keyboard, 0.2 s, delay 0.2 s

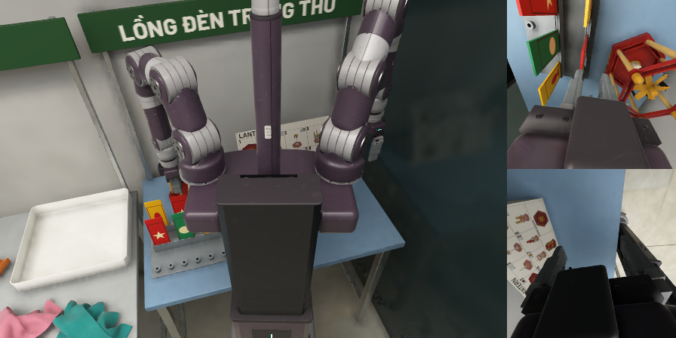R 333 761 885, 0 100 0, 34 0 -94, 94. L -328 930 897, 0 100 0, -21 0 98, 30. Base. Camera 1140, -3 69 72, 100 5 0

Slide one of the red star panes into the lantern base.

L> f1 s3
